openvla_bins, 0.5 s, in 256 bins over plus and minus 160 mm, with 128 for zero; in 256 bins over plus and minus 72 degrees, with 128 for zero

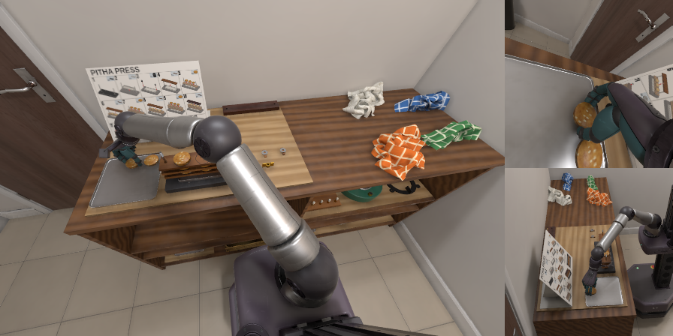R -481 -27 732, 0 61 80, -94 -28 21, 51, tips 15 13 125, 24 80 125, 6 79 126, -10 40 64, -21 39 58. Base. Camera 599, 0 -61 -80

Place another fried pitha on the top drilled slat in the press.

152 95 105 128 129 129 95 128 128 128 127 127 128 128 128 128 128 128 127 128 129 126 128 128 128
